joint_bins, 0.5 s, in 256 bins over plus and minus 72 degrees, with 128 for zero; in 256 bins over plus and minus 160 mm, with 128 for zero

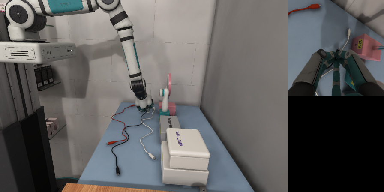R joints -9 70 96 -82 -35 127, 584 230 53, 18 60 -78, 87 -47 -16, 8, tips 0 -12 145, 10 -4 144, 6 8 145, -6 11 146, -11 -5 145. Torso joints 931. Base. Camera 610 -741 467, -4 95 -32, 100 6 4

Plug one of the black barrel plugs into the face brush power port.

123 124 141 184 132 109 0 128 128 128 128 128 128 128 128 128 128 128 128 128 128 128 128 128 128 128
